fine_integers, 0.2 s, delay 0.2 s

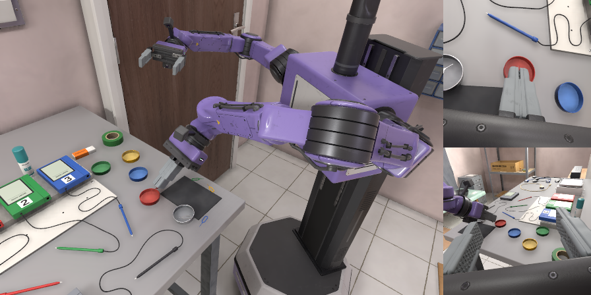R 507 -262 214, 49 87 -7, 87 -48 12, 94. L 564 67 46, 70 23 -67, 44 -88 16, 0. Camera 607 590 534, -28 -75 -59, -95 32 5
50651,-26194,21352,-16062,-10735,-16050,9400,56387,6659,4618,-27391,-7519,-12509,12

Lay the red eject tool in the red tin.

50642,-26173,21377,-16059,-10732,-16053,9400,57990,6405,3763,-28398,-6051,-13390,0
